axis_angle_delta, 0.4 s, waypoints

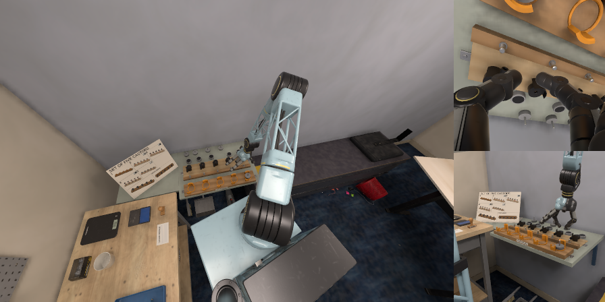R 574 -260 988, 17 13 -98, -12 99 11, 19, tips 0 -23 176, 30 123 159, 0 19 178, -30 123 158. Base. Camera 7 168 2049, 54 -28 -79, -47 -89 0

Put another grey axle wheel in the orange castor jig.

position: 15.5 2.5 -0.8; rotation: -0.52 -0.85 0.03 0.6; gripper: 1.8; thumb: 0.0 0.1 0.0; index: 0.0 0.2 -0.2; middle: 0.0 0.1 0.0; ring: 0.0 0.1 -0.1
base: 0.0 0.0 0.0
